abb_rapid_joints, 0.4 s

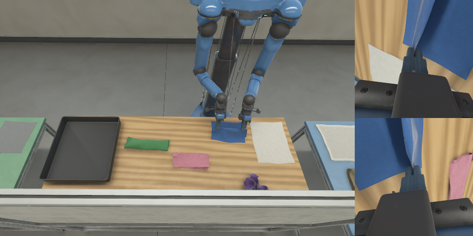R joints -24 -9 112 -12 -76 -67, 464 -94 77, 50 0 -87, 87 1 50, 2. L joints -25 -7 110 -12 -76 -65, 473 86 77, 50 0 -87, -87 -1 -50, 2. Torso joints 786. Base. Camera 1160 -380 1278, -54 0 -84, -2 100 1
T_ROB_R: MoveAbsJ [-23.9,-8.9,111.8,-11.8,-75.5,-66.5], vmax, fine, tool0;
T_ROB_R: g_MoveTo 2.1;
T_ROB_L: MoveAbsJ [-24.6,-7.0,110.2,-12.2,-76.0,-64.7], vmax, fine, tool0;
T_ROB_L: g_MoveTo 2.1;
Set_torso [786.1];
Set_base [0.0,0.0,0.0];

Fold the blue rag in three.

T_ROB_R: MoveAbsJ [-30.5,-18.9,113.9,-21.2,-61.1,-55.9], vmax, fine, tool0;
T_ROB_R: g_MoveTo 1.3;
T_ROB_L: MoveAbsJ [-30.7,-16.7,112.5,-21.5,-62.1,-54.4], vmax, fine, tool0;
T_ROB_L: g_MoveTo 0.0;
Set_base [-0.1,0.0,0.0];
